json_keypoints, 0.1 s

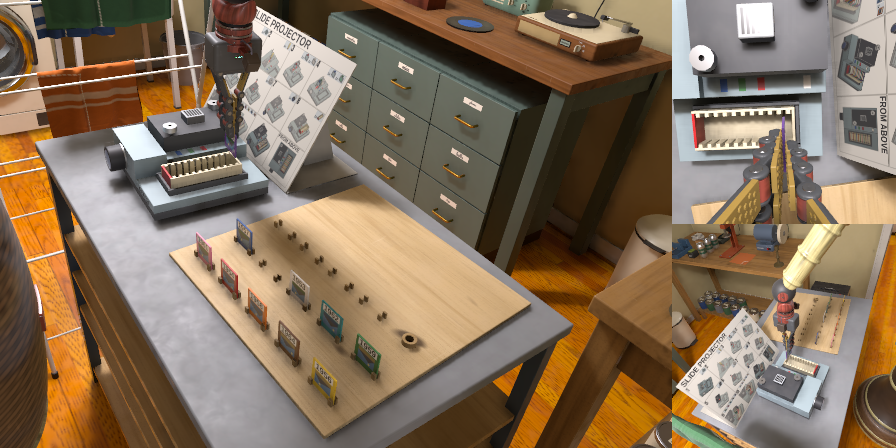R 588 387 155, 0 8 -100, 100 7 0, 2. Base. Camera 226 -590 671, 44 69 -58, 87 -48 10
{"arm": {"points": [588.2, 377.0, 274.9, 576.8, 386.5, 155.3, 598.5, 387.9, 155.3]}, "base": [0.0, 0.0, 0.000]}

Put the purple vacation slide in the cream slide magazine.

{"arm": {"points": [589.7, 382.4, 264.7, 579.4, 392.9, 145.2, 599.8, 394.3, 145.3]}, "base": [0.0, 0.1, 0.000]}
